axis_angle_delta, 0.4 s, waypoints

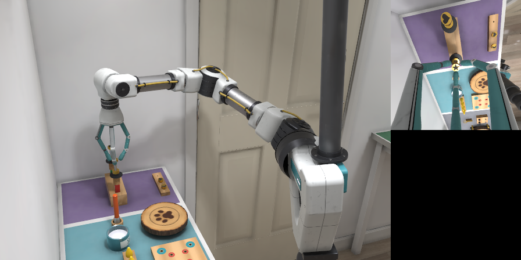R 647 -339 983, 0 0 -100, -94 34 0, 28, tips 0 -20 199, 18 11 199, -17 10 200. Base. Camera 348 857 1664, 1 -91 -42, -100 -2 2

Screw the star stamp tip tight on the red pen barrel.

position: -0.1 0.1 0.0; rotation: 0.00 -0.01 1.00 39.8; gripper: 0.4; thumb: 0.0 0.7 0.0; index: -0.4 -0.3 0.0; middle: 0.8 -0.5 0.0
base: 0.1 0.0 0.0
